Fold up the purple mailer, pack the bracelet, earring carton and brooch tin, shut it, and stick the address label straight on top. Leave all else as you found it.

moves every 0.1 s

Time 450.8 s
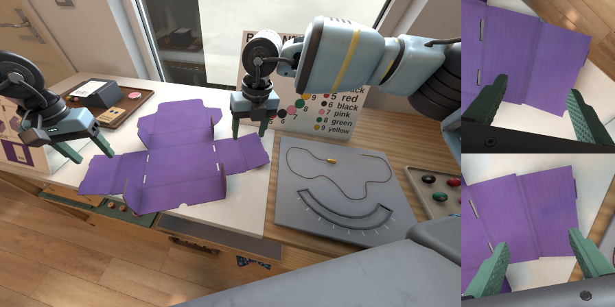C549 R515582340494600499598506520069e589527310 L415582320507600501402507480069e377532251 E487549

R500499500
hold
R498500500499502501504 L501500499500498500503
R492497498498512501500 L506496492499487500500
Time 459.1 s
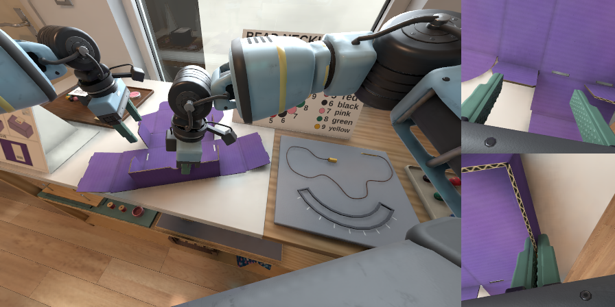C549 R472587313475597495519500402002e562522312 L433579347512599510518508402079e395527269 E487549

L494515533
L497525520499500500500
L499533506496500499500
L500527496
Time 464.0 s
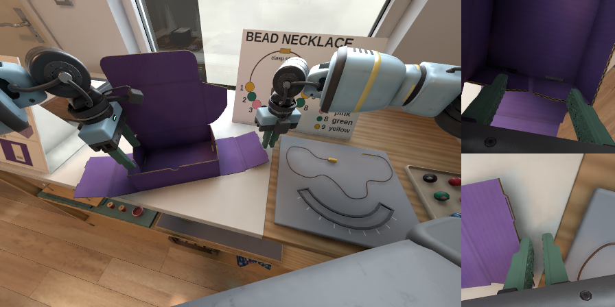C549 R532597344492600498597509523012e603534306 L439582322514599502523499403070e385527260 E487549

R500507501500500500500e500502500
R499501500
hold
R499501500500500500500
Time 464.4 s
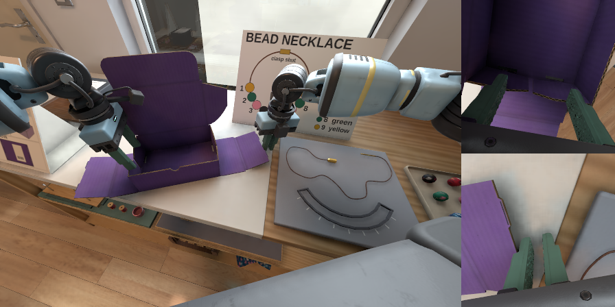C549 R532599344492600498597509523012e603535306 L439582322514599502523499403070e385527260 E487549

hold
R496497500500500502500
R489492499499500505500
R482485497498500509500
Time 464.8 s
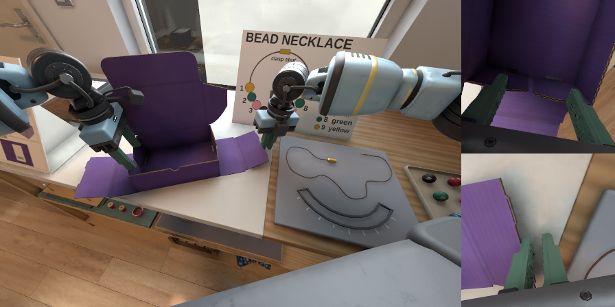C549 R530596343487599497597513523011e603535306 L439582322514599502523499403069e385527260 E487549

R475477496497500514500
R467476493496500516500 L501510499
R459483491496500516500
R465496493497500512500
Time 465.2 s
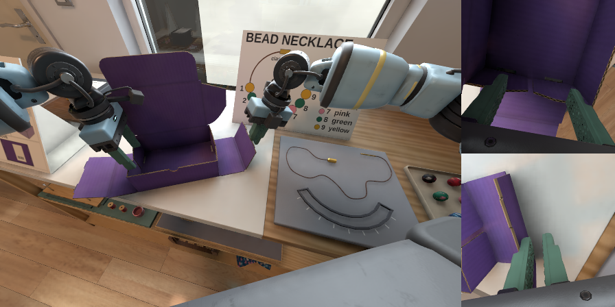C549 R518588341468595493592533522012e603536306 L439582322514599501523498403069e385527260 E487549

R482510497
R495519500499500501500
R500522500500500497500
R497509500501500496504e493495503
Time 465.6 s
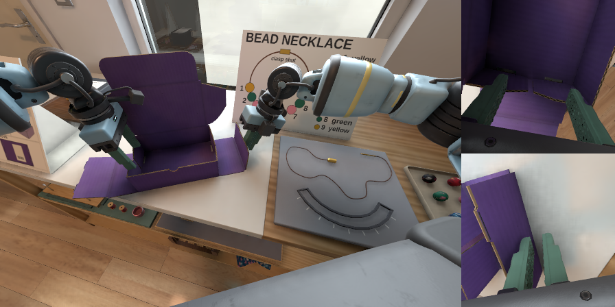C549 R514594340466594492591535521012e601539307 L439582322514599501523498403069e385527260 E487549

R490485498501499495500e487485505
R481468497502499492521e476478508
R474465496503500488500e464472510
R469473495504500486532e456473509
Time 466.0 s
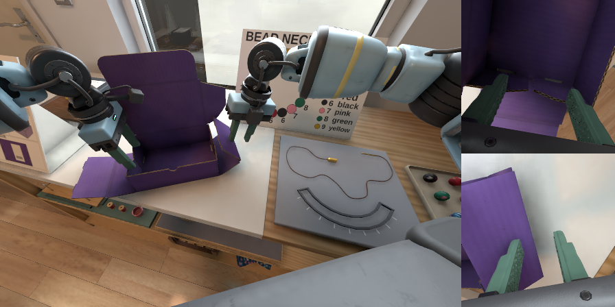C549 R508583338476597494594524523036e591530310 L439582322514599502523498403069e385527260 E487549

R468482494504500485500e450475507
R469491494503500485534
R471497495503500487500
R474505495502500492508
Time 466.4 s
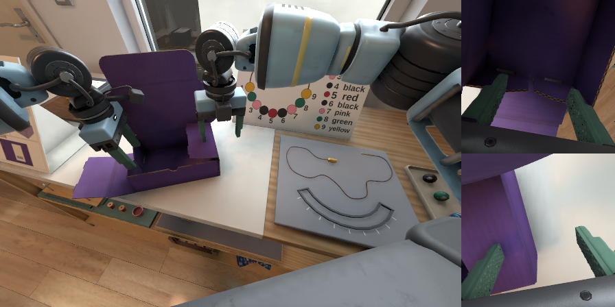C549 R494578335498600500597502523084e570522312 L439582322514599501523498403069e385527260 E487549

R477513496
R482521498501500499488
R486526500503500500500
R491525504509500501480
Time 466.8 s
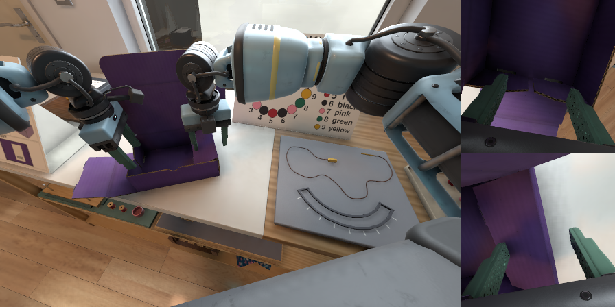C549 R487587334499600503597500523064e562525313 L439582322514599501523498403069e385527260 E487549

R495521509517500502500
R500515512523501501478
R504512511526502499500
R508509510527503497480
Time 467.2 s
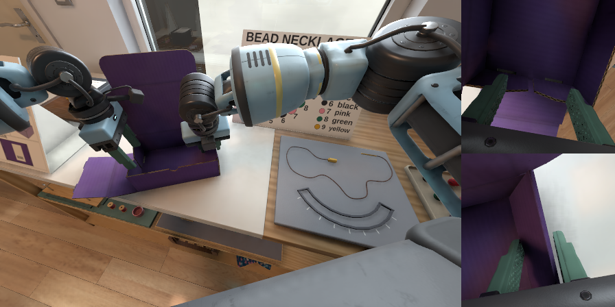C549 R487592338499593537598493520031e562524313 L439582323514599501523498403069e385527260 E487549

R511508510527505496500e491489497
R510509508521504497500e490494498
R506514505511503497500e489500499
R505517504e493508501
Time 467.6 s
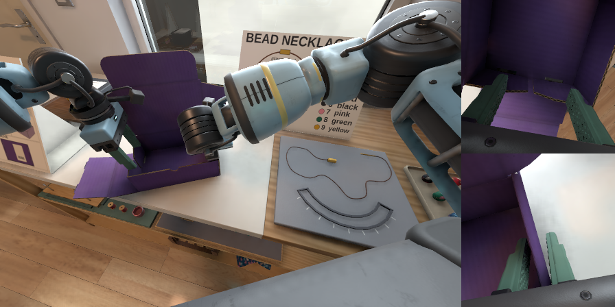C549 R489593340501582558598488515020e560521312 L439582323514599502523498403069e385527261 E487549

R504519502500502497496e493509501
R503521502e492509501
R503523502e492512502
R503523502501502497520e492512502
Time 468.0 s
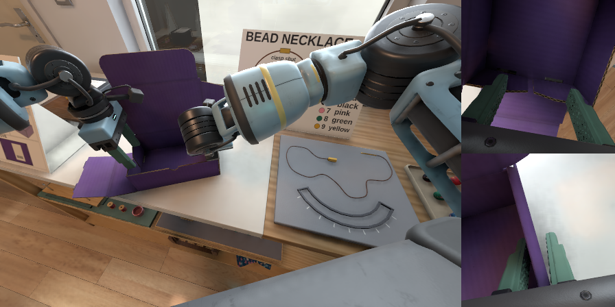C549 R489595340502583556598488515020e560522312 L439582323514599502523498403069e385527261 E487549

R502522503
hold
R502519504503501499500
R500519503503499501500
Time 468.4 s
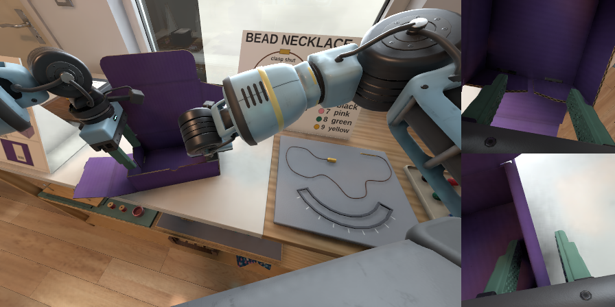C549 R489596340503584555598488515040e559523312 L439582323514599502523498403070e385527261 E487549

R496519503503497505500
R496519503503497506500
R498519503503498503500
R502516504504501498500 L497505500499500500496
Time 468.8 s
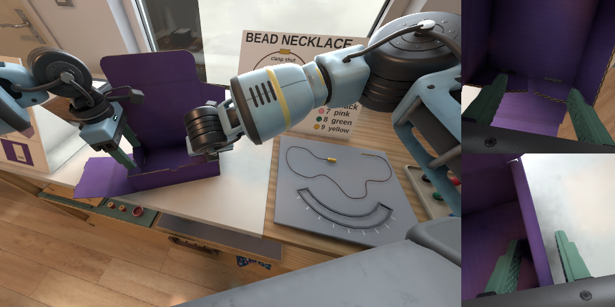C549 R488596339495585553598494518040e562523313 L439582323514599502523498403069e385527261 E487549

R506510505506504493500 L491498503500500502500
R507507505506505493500 L490494505501500502500
R504507505505503496500 L494495504
R502509504
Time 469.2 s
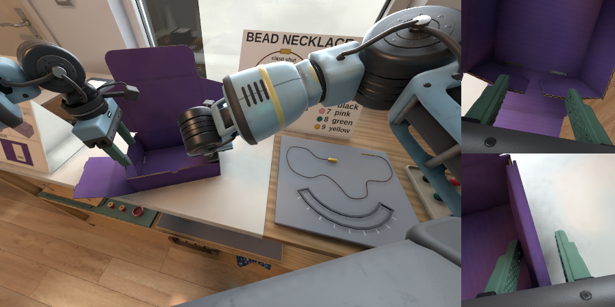C549 R490596339503584555598487515040e560522312 L436580323512599503523500403066e385526260 E487549

hold
hold
hold
hold
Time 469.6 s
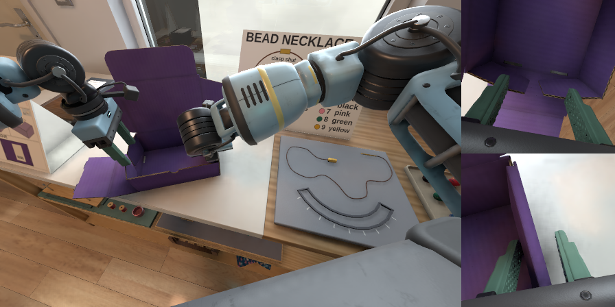C549 R489595339503583556598486514040e559522312 L436580323512599503523500403066e385526260 E487549

hold
hold
L500502503
hold
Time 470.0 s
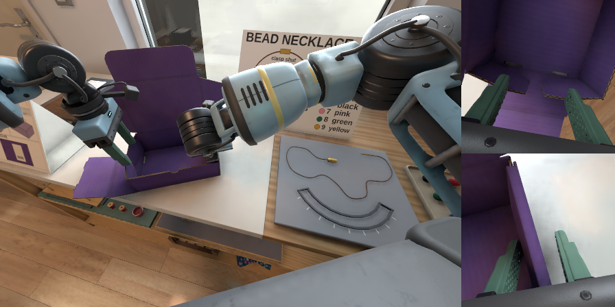C549 R489596339503583556598486514040e559522312 L436580324512599503523500403066e385526260 E487549

hold
hold
L491495498501511501481
L483490494502522502470
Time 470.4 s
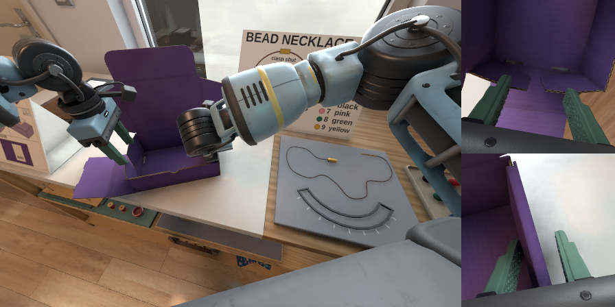C549 R489596339503583556598486514040e559522312 L434579323511599503512502401055e384526259 E487549

L477492492503527501500
L476498492503529500478
L475502492503530499500
L475502493503531499492
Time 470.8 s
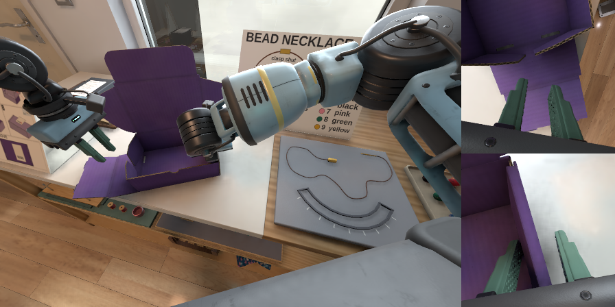C549 R489596339503583556598486514040e559522312 L424577319512599504470507405019e378527252 E487549

L475504493503530500500
L474507493502530500495e489504484
L473510494502530500500
L472513495503530501500
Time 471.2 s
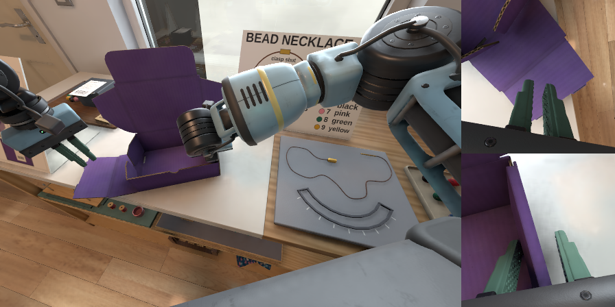C549 R489596339503583556598486514040e559522312 L412581316513599503431511428012e373530246 E487549

L471518496502530502500
L469521496502530502500
L469524497502530502500
L471527497502528502500
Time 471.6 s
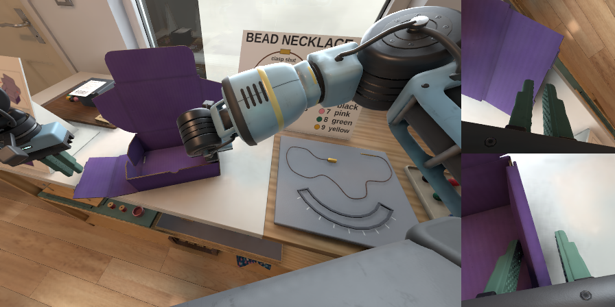C549 R489596339503583556598486514040e559522312 L399590314510599502407510465012e370535240 E487549

L481530499502519502500
L491530500501509501500e499507499
L498519500
L500507501
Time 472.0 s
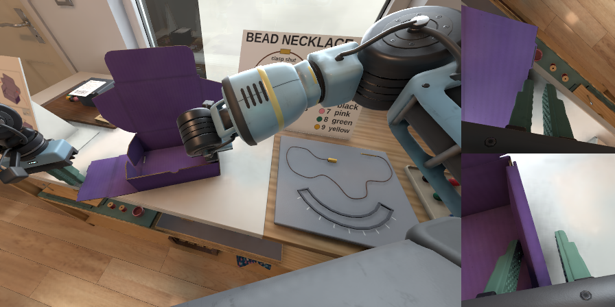C549 R489596339503583556598486514040e559522312 L396599313509600502403509477012e369538239 E487549

hold
hold
L494500500
L490499499
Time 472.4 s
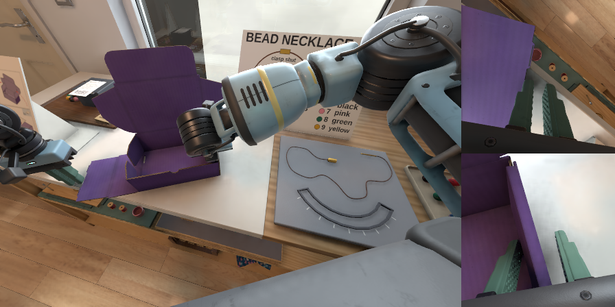C549 R489596339503583556598486514040e559522312 L395599313509600502403509477012e369538238 E487549

L491500499
hold
hold
hold
L507502502
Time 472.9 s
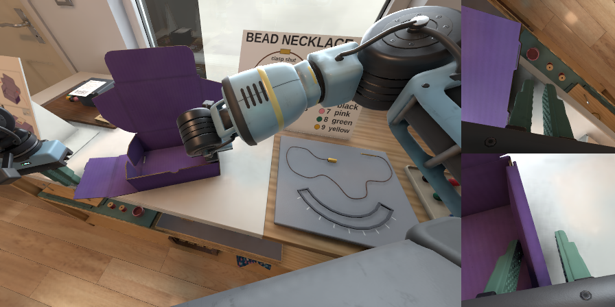C549 R489596339503583556598486514040e559522312 L393599312509600502403509477012e368538237 E487549

L513501503500499498500
L515494504501499495500
L515487504502500491500
L522480506503500488500
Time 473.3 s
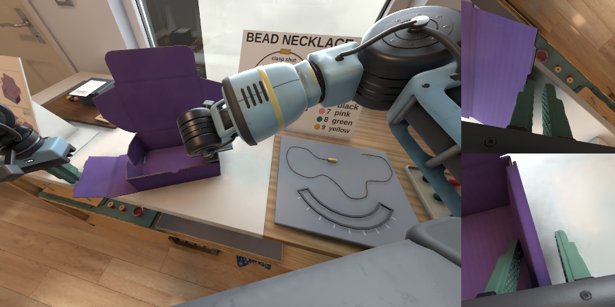C549 R490596340504583556598486514040e560522312 L398596313515599504404516476011e369538238 E487549

L530478508503500486500
L537483510503500485500
L536492510502500487500
L523503507502500492500
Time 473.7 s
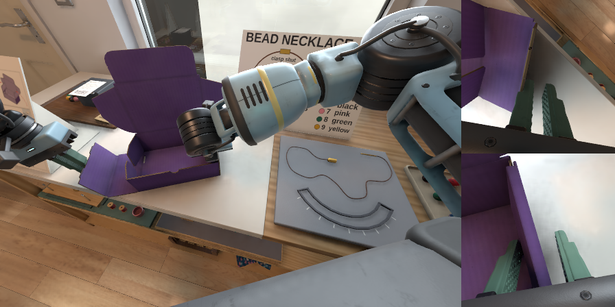C549 R489596339503583556598486514040e559522312 L411588316534594508409535477012e369539239 E487549

L509515503
L500522501500500501500e500503500
L500519500499500504504
L505497503498500505500
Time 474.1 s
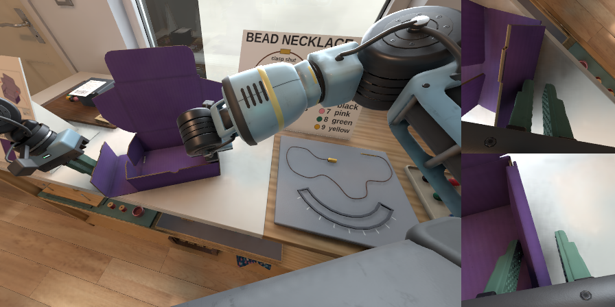C549 R489596339503583556598486514040e559522312 L413594317534594509409535478016e369540240 E487549

L513475505498500506521
L521466507498501510500
L527469508497501513532
L530478509496500515500
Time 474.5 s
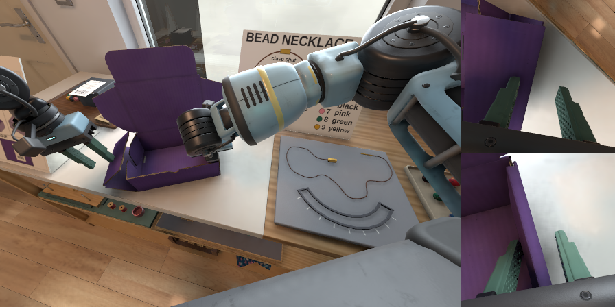C549 R489596339504583556598486514040e559522312 L420582319521598505405522477050e374533248 E487549

L531487510496500516535
L529494509497500514500e528484531
L524498508498500511500e524488524
L514500505499500506500e516492515
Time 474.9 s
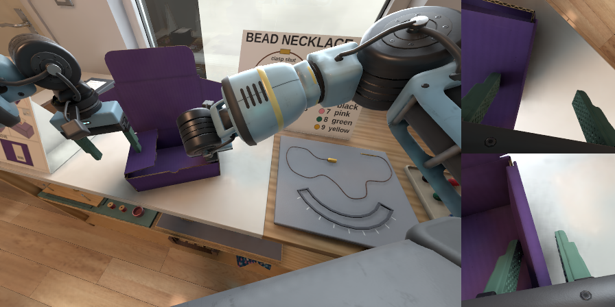C549 R489596339504583556598486514040e559522312 L432578322502600501403502476085e385527260 E487549

hold
L500501502
L500501502500500500500
hold
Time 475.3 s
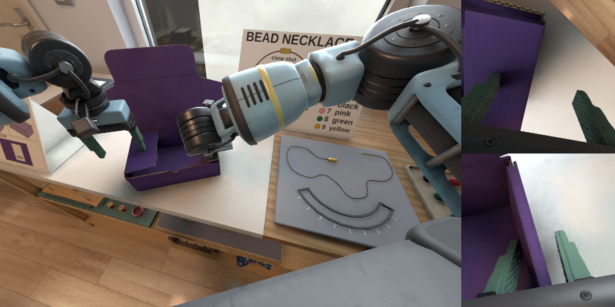C549 R489595339504583556598486514040e559522312 L434578322500600500403500476085e387525262 E487549

L506507503
L514516505500500500486
L515523506501500500500
L510526506503500501470
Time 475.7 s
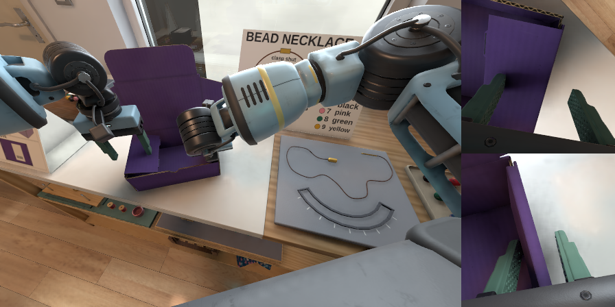C549 R489595339503583556598486514040e559522312 L438583323500600501403500476071e389528264 E487549

L504524508509500504500
L499520511517500507478
L494515511522499510500
L491512508523498513490
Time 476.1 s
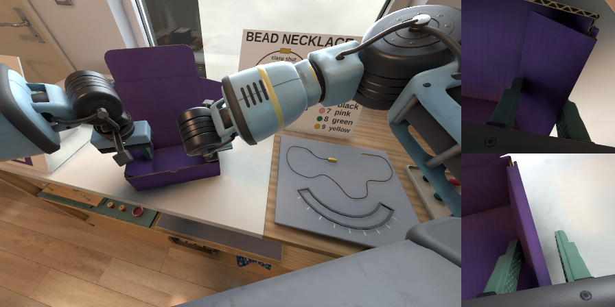C549 R489595339504583556598486514040e559522312 L439591327490597522403496475036e388530263 E487549

L488510506523497515490
L487509504522496515490
R501509503 L489511503516496511489e502502502
R500508503 L494514502
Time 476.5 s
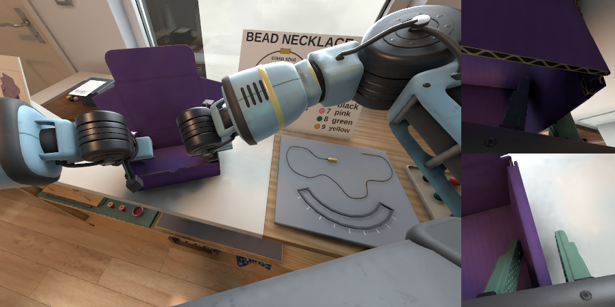C549 R489595340504583556598486514040e559522312 L434593328473583549406487469020e386530262 E487549

R500507503 L498517502
R499507504 L498519501500498502500
R499506504502500500500 L499521501
R498505504 L499524500499498502520
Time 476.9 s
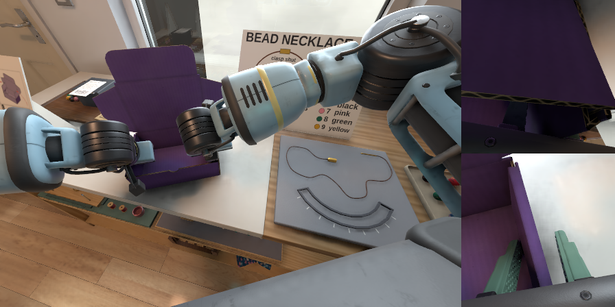C549 R489595340503582556598486514040e559522312 L434595329472582550406488469020e386531263 E487549

L499524501
hold
R499505503501500499500
hold
